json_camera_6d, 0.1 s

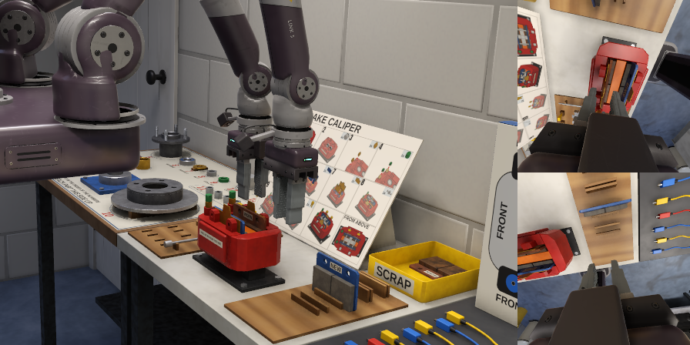R 50 71 1265, -4 97 25, 54 23 -81, 28. L -14 38 1451, -4 97 25, -84 10 -53, 28. Base. Camera 557, 4 -97 -25
{"right": {"position": [0.050, 0.071, 1.265], "rotation": [0.844, -0.097, 0.528, 0.535, 0.232, -0.812], "gripper": 0.028}, "left": {"position": [-0.014, 0.038, 1.451], "rotation": [0.535, 0.234, -0.812, -0.844, 0.100, -0.527], "gripper": 0.028}, "base": [0.000, 0.000, 0.000]}

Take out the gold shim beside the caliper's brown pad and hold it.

{"right": {"position": [0.050, 0.071, 1.265], "rotation": [0.844, -0.097, 0.528, 0.535, 0.232, -0.812], "gripper": 0.028}, "left": {"position": [-0.014, 0.038, 1.452], "rotation": [0.535, 0.234, -0.812, -0.844, 0.100, -0.527], "gripper": 0.028}, "base": [0.000, 0.000, 0.000]}
